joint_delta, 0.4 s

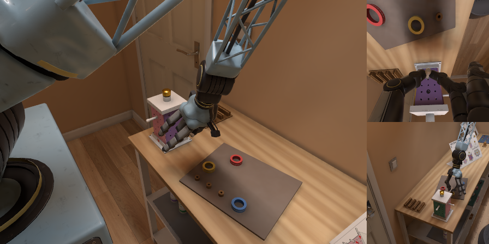R joints 21 54 39 125 -51 7 -116, 558 237 958, 3 43 -90, -99 14 4, 4, tips 0 -15 175, 30 105 173, 0 12 177, -30 94 177. Torso joints 685. Base. Camera 158 -308 1474, 46 68 -57, 81 -58 -3

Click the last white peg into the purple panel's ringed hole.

R628630623468540553293496t500513495i500504497m500479490r500500500 B500500500
